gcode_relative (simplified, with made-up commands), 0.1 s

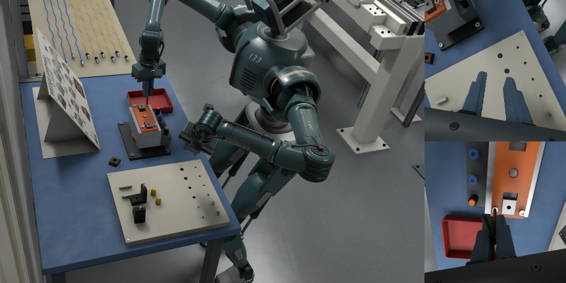R 427 -102 149, 0 0 -100, 95 32 0, 5. L 369 220 156, 0 -48 -88, -77 56 -31, 24. Base. Camera 821 1250 1155, -34 -68 -65, -93 34 13

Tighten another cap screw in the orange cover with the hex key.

T1 G91 G1 X-0.1 Y0.0 Z8.0 A-0.2 B0.1 C1.0 S0.0
